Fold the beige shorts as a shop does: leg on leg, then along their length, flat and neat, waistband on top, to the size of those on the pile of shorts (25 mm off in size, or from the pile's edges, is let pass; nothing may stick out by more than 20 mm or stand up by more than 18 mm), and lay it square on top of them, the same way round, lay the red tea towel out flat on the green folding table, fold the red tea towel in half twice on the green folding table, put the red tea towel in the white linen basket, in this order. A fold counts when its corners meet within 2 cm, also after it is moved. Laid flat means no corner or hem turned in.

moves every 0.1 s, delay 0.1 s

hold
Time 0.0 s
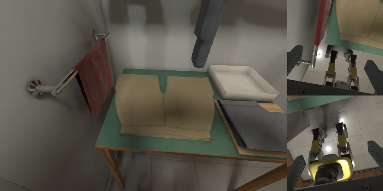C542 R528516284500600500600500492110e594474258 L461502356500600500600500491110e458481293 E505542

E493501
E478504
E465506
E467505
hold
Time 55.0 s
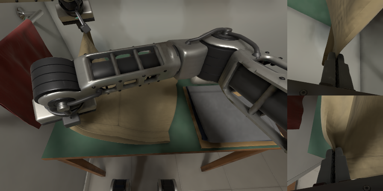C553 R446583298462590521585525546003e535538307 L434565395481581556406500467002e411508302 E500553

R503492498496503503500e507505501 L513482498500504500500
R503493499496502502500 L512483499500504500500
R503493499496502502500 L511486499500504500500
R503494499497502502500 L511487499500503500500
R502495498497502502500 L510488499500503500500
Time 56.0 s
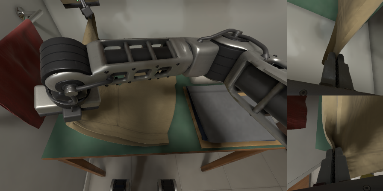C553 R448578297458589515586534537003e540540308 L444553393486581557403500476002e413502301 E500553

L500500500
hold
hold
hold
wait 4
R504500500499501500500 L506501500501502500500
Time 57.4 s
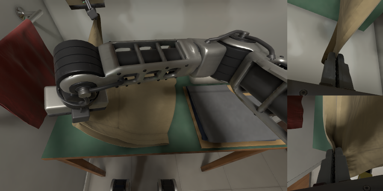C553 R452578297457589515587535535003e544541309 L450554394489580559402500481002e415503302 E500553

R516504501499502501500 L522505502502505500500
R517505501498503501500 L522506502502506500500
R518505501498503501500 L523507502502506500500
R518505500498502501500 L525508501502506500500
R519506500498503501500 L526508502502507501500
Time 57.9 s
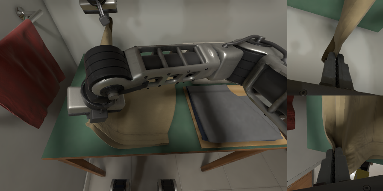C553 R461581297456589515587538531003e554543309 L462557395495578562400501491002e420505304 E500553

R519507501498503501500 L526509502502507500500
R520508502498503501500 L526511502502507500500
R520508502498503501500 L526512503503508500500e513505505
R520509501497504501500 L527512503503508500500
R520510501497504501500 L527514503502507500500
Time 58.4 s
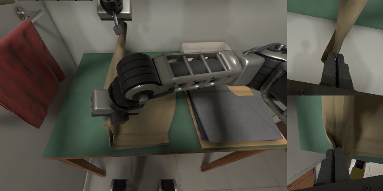C553 R472585298455588514588541525003e566546307 L476563396503575566400500505002e426508307 E500553

R519510501497504502500 L526515503502507499500
R519510501498504502500 L524515503502508499500
R518511501498505502500 L523516503502507500500
R517512502497505501500 L522516503502506500500
R516512502498504501500 L521516502501506500500
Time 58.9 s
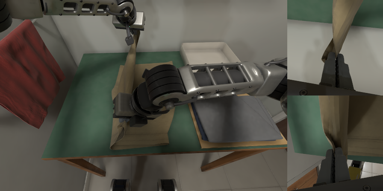C552 R482590299453587514588545515003e579550302 L490571397512573567402500518002e434514310 E500553

R515512501499503502500 L519516502501505499500
R514512501499503502500 L518517502501504499500
R514512501498503501500 L517516502501505500500
R512511501498503501500 L516516501501505500500
R511511501499503502500 L514515501501504500500
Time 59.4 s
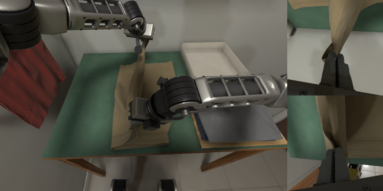C553 R491597299452587515588547508003e589554296 L500580398519572567404500527002e441521311 E500553

R510511500499503501500 L513514501501503500500
R509509500499503501500 L511513502501503500500
R508508500499502501500 L510512502501503499500
R507507501499502501500 L508510501501503499500
R503504500 L505506500
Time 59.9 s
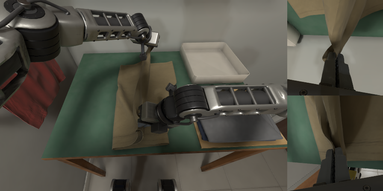C553 R496602300451586516587549503003e595556290 L507588399524571566406500533002e447528311 E500553

R501502500
L500500500
hold
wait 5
R500500498 L500500499 B501500500
R500500496 L500500497 B503500500
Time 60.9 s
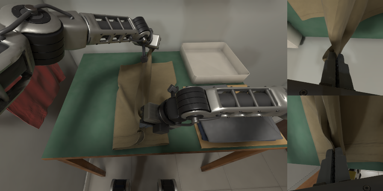C553 R497604300451586516587550502003e596556289 L508589399525570566406500535002e448529311 E500553

R500500493 L500500494 B506500500
R500500490 L500500491 B510500500
R500500488 L500500488 B512500500
R500500487 L500500487 B513500500
R500500486 L500500487 B514500499
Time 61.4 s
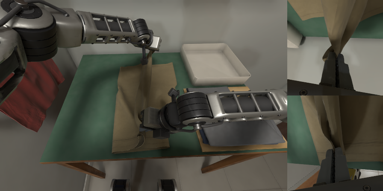C553 R497604296451585516587550502003e596557289 L508589395525570567406500535002e445527311 E500553

R500500486 L500500487e494491500 B514500499
R500500488 L499501488 B512500500
R500500490 L500500490 B510500500
R500500492 L500500492 B508500500
R500500495 L500499496 B505500500
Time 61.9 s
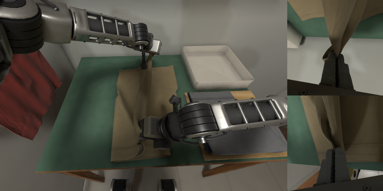C553 R497603289451586516587550502003e596560288 L508589388525570566406501535002e441523311 E500553

hold
hold
hold
hold
L500500500
hold
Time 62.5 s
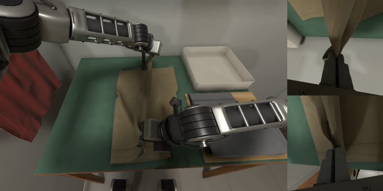C553 R497603288451586516587550502003e596560287 L508589387525570566406501535002e440522311 E500553

hold
R502502500 L503503501
R504503500499500500500 L507507501500501500500
R506505501498501500500 L510510501500502500500
R506506501498501500500 L510510502501503500500
R506507501498501500500 L511512502501503500500
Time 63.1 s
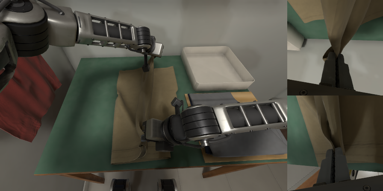C553 R499605289451586515587550501003e597560286 L511592387526571566407501536002e443525311 E500553

R507507501498501500500 L512513502501503500500
R508507500498500500500 L513515502501503500500
R508508500497500501500 L513515503501503500500
R509509501497501500500 L514516502501503499500
R509509501497501500500 L514516502501503499500
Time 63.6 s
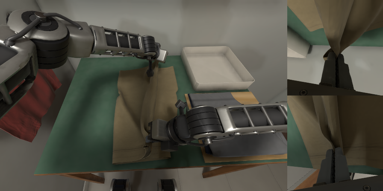C553 R503609289450586512586550498003e601559283 L518600388530570565409500542002e449532311 E500553

R508508500498502500500 L513516502
R508508500498502500500 L513516502500502500500
R507508500498502500500 L512515502501502500500
R507508500 L511514502501502500500
R507508500498501500500 L510514502501502500500
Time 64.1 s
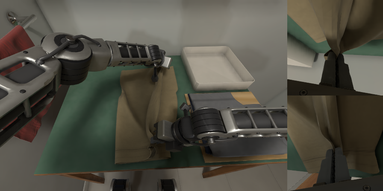C553 R507614289451587510586550494003e605558279 L525609389533569565411500545002e458540308 E500553

R506507500498501501500 L509513502501502499500
R505506500498501500500 L507511501
R504504500499501500500 L506508501
R502502500 L504505501500501500500
hold
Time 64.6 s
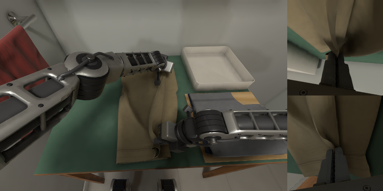C553 R510617289451586509586550491003e607558276 L529614390535568564412500547002e466548304 E500553

hold
hold
hold
R499500500500500500519 L499500500500500500520
R498500500500500500535 L498500500500500500540
R499499500 L499499500500500500536
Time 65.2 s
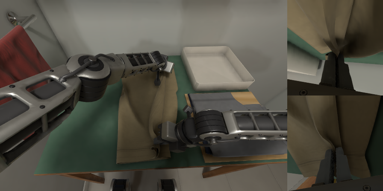C552 R509617289451586509586550491021e607558276 L529615390535568564412500547007e467549303 E500553

R500497500500501500506 L499498500500500500511
R502493500 L499495499
R505490501 L499491498
R508486501 L498485497
R510481500 L498479495
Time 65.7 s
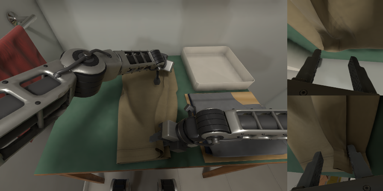C553 R510614289451586509586550490044e608557276 L528612389535568564412500547049e464546305 E500553

R510479500 L497475494e484473510
R510478501 L497474494
R509481501 L497477494
R506486501 L498482495
R503493500 L499490497
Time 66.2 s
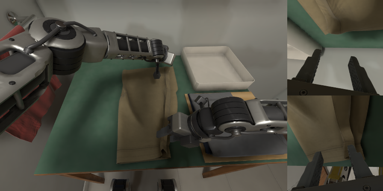C552 R515603290451586510586550490044e614549273 L527600387535568564412500547049e456533310 E500553

L500496499
hold
R500500500
R499500499500499500491 L499501499500500500490
R493502496 L494505495
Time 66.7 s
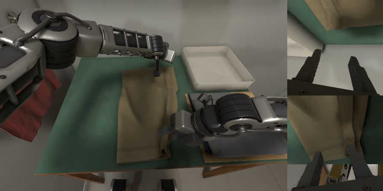C553 R516602290451586510586550490044e614548273 L526597386535568564412500547049e454531310 E500553

R486506493500499500487 L488509492500501500483
R481510490500498500500 L485513489500502500500
R480513489500498500487 L485517487500502500486
R484516490500498500500 L488521488
R489518492500498500500e489512506 L492523491500501500500
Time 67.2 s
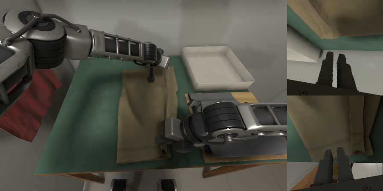C553 R509606286450586508586550493008e608555278 L520602381536568563413500549006e447532311 E500553

R495520494500498500500 L497524493500501500500
R499520496 L500524495e505514498
R501519497 L503521497
R502517499500500500503 L503518498
R501510500500500500503 L502511499
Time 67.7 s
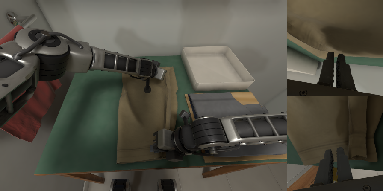C552 R506616283450587507586550495008e605560278 L519615378537568563414500550006e446540310 E500553

R501503500500500500503
R501501500500500500497
hold
hold
hold
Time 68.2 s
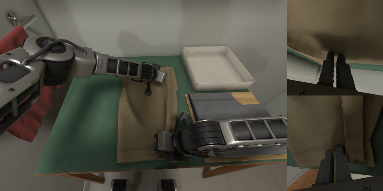C552 R506619283450586507586550495006e605561277 L519618377537568563414500550006e447542309 E500553

R504500500 L505500501
R509500501 L511500501
R511501501 L515501500
R511501500 L515501500
R511501500 L514501501
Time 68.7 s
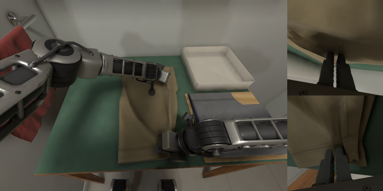C552 R510619283450586507586550495006e608559275 L524618378537568563414500550006e451543309 E500553

R512501501 L513500501500500500497
R512501501 L513500500
R512501500 L514501500500500500508
R512502500 L516501500
R513502500 L517500500
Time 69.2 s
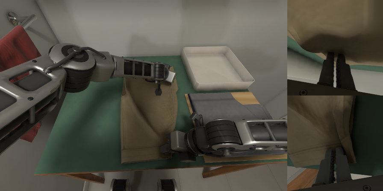C552 R516619283450586507586551495006e613555270 L532618378537568563414500550006e459545307 E500553

R513501501 L516500500
R513501501 L516500500
R511501501 L515501500
R509501500 L513500500
R507499500499500498500 L510500500500500500497
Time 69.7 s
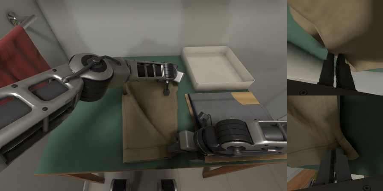C552 R522619283450586507586550495006e617551266 L540619378537568563414500550006e469548303 E500553

R506498501498500497500 L507498500
R505496502499499497500 L504494499500500500508
R505494503499499497500 L503489498
R504491503499499497500 L502486498
R504491504499499496500 L501485497
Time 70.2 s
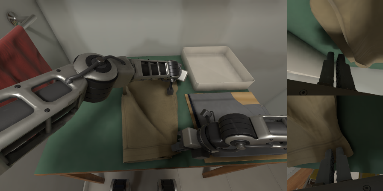C552 R525617284454589504589546495006e618548266 L543615377537568563414500550006e472548302 E500553

R504491504499500496500 L500485497
R503491504499500497500 L499486497
R503492504499500497500 L499487497
R504492504499500496500 L497487498
R503491504500500496500 L497487497
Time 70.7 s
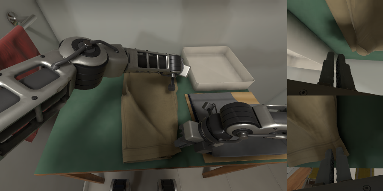C552 R528612286460592502592540495006e618546268 L543607375537568563414500550006e467541305 E500553

R503491505500500497500 L497487497
R503491506500500497500 L496488497
R503491506500500496500 L495488497
R502491506500500496500 L493488497
R502491506500500497500 L494488497
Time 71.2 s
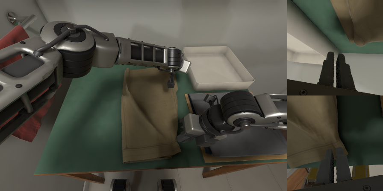C553 R529607289467594502594533495006e617544270 L541600374537568563414500550006e462535308 E500553

L496493498
R501498501500500499500 L499498499
R500500500
hold
hold
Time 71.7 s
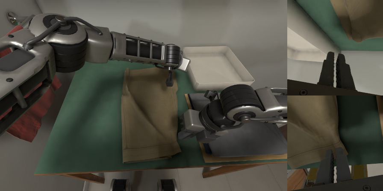C553 R530605290469595502595531495006e616543272 L539598373537568563414500550006e459532309 E500553

hold
R499500501 L499500500 B500500499
R499500501500499500500 L497500500 B500500497
R498500501 L496500501 B500500493
R498500501500499500500 L495500502500499500500 B500500489
R497500501500499500500 L494500502500498500500 B500500486
R496500502500498500500 L491500503500498500500 B500500483
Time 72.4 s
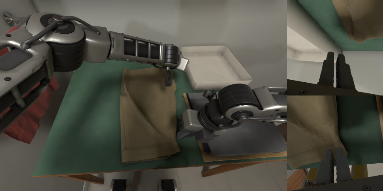C553 R529605291469595502595531496006e616543273 L538598373537568563413500550006e458532309 E500553

R494500503500497500500 L487500503500498500500 B500500481
R493500503500497500500 L484500504500497500500 B500500480
R492500503500497500500 L482500504500496500500 B500500479
R492500504500497500500 L481500504500496500500 B500500478
R491500504500496500500e492498512 L480500504500496500500 B500500479
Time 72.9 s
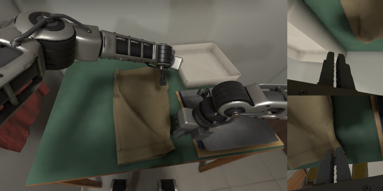C552 R526605292469595500595531500006e613544277 L530598375533568565411500545006e452532310 E500553

R490500503500496500500 L480500504500496500500 B500500480
R491500503500496500500 L479500503500497500500 B500500482
R492500503500496500500 L481500503500497500500 B500500485
R492500503500497500500 L482500503500497500500 B500500488
R492500503500498500500 L484500502500497500500 B500500491
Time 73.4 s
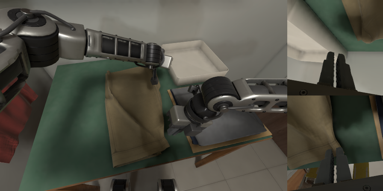C552 R521605294469595498595531507006e608544283 L519598377529568567408500539006e444531311 E500553

R494500502500498500500 L487500501500497500500 B500500495
R496500501500498500500 L491500500500498500500
R496500501500498500500 L492500501
L494500501500499500500
L497501500
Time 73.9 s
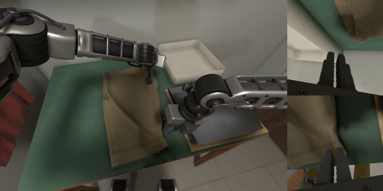C552 R518605295470595497595531511006e605545286 L513598378526568568406500535006e439530311 E500553

R500500500
hold
L499500500
hold
hold
R503500499499499503504 L496502507500498500507
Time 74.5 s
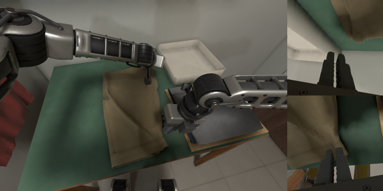C552 R517605295470595497594531511006e605545286 L512598378526568568406500535006e439531311 E500553

R507501498499499507512 L492504515499497500519
R509502497499499509500 L491507519498496501500
R508504497499499510509 L490508521498495501511
R505506496498498512500 L488512521498494501500
R503508495498498513504 L488515520499494500507
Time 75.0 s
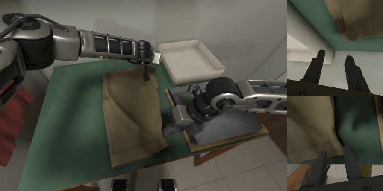C552 R521606294458591494590542512027e612545278 L508601386521570568404500529036e442533311 E500553

R501511495498498512500 L490517518499494500500
R499513495498499511503 L491519515499495501505
R497513495498499510500 L493519512499496501500
R497512496499499508500 L495516508499497500500
R498508497 L498509504
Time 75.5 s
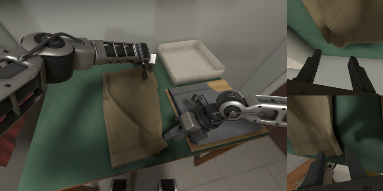C553 R521612291440579490578561513034e617547269 L502610395513572568402500519048e450542309 E500553

R499503499500500501500
R500500500 L500500500
hold
hold
R500503500 L499502501500499500500
R499506500 L499505501500498500500
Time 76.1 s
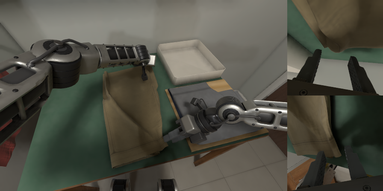C552 R520614290437577489576564513034e617548268 L502613396513572568402500518048e451544309 E500553

R498506499 L499507500500498500500
R497505499 L499508500500498500500
R495503499 L499508501500498500500
R492501498 L500508500
R491500498 L500507500
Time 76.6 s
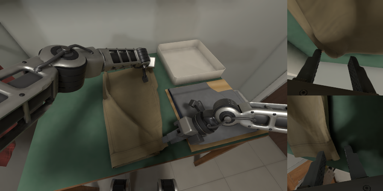C552 R519617290437577489576564513034e616550269 L501616396510572568401500514048e454547308 E500553

R492500498 L499505500
L500503500
L500501500500500500497
L500500500500500500496
L500500500
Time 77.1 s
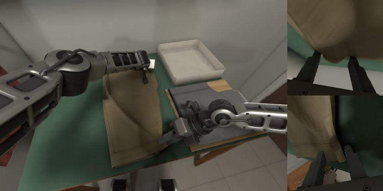C552 R516617289437577489576564513034e614551271 L501618396510572568401500514045e456549307 E500553

hold
hold
R497500500
R495500499 L500501500500500500492
R495501499
R496501499500500500493 L500501500500500500494
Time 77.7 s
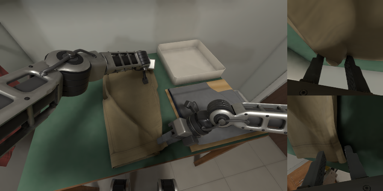C553 R515617289437577489576564513034e614552271 L501619396510572569401500514036e456549307 E500553

R497501499
R498502499500500500494 L501500500500500500493
R499502500
R499502500500500500494 L500500500500500500494
R499502500
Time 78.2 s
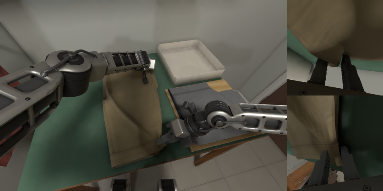C552 R513618289437577489576564513015e613553272 L501619396510572569401500514017e456549307 E500553

R500502500500500500485 L500500500500500500491
R501503500 L500500500500500500491
R501503500 L500500500500500500495
hold
hold
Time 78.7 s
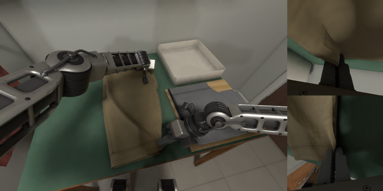C552 R513619289437577489576564513004e612553272 L501619396510572569401500514003e456549307 E500553

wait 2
R498497499 L499495498
R497493498500500499500 L497490497500499500500
R496491498 L494487496
R496490498500500499500 L494486496500499500500
R495490498500500498500 L493485496500499500500
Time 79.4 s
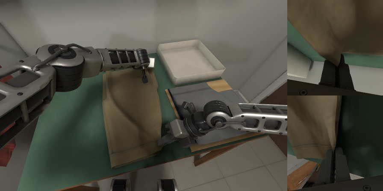C552 R512617288438577489576563513004e612553273 L500615395509572569401500513003e452545308 E500553

R494490498 L493485496500498500500e487483504
R493490498501500499500 L492484497500498500500
R492489497501499498500e495497509 L491483496500498500500
R491489497501499498500e493497511 L489482496500498500500
R489489497501499498500 L488482496499498500500
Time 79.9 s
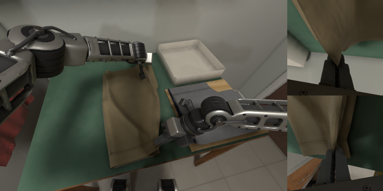C553 R509611287440579490578561514004e610552276 L496607393507572569400500510003e444537311 E500553

R489490496501499498500 L487482497499498500500
R488489496501499498500 L485481497500497500500
R487489496501500498500 L484481496500497500500
R486489496501499497500 L484480495499497500500
R485489495502499497500 L482480495499497500500
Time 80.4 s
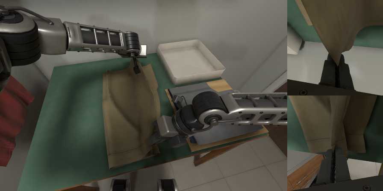C553 R503605285443582491580557516004e605553283 L488596391504572569400500505003e434529311 E500553

R485489496502499498500 L481480496499497500500
R484489496501499498500 L481480496500497500500
R484489495501499497500 L481480495500497501500
R484489495502499497500 L480481495499497500500
R484489496502499498500 L480480495499497500500e484484494
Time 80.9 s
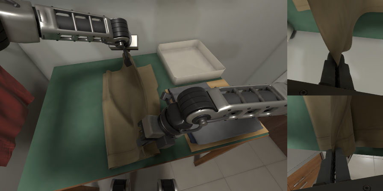C553 R494599283448585492583552519004e595553292 L478586388500573569400500500003e424521309 E500553

R484489496501499498500 L480481495499497500500e486484494
R485489496501499497500 L480482495499497500500
R485489495502499497500 L480482495499497500500
R485490496502499497500 L480481495499496500500
R485490496502499497500 L480482495499496500500
